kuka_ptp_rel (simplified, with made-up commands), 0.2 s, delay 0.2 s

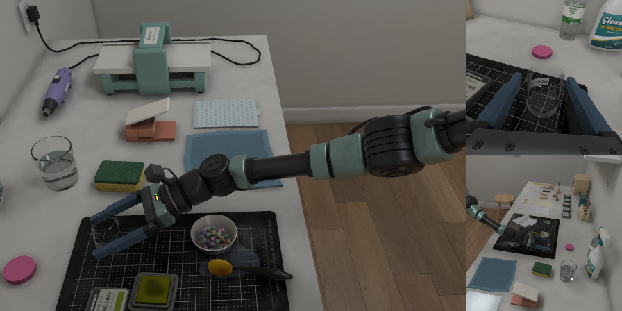R joints -5 45 -50 33 120 -27 85, 641 366 40, 47 82 -34, 87 -50 0, 71. Torso joints 626. Camera 106 581 676, 52 -55 -65, -73 -68 -1

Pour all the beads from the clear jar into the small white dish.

PTP_REL {A1 3.80, A2 -0.93, A3 -3.95, A4 5.46, A5 -3.28, A6 1.27, A7 5.44}
GRIP(73.7)
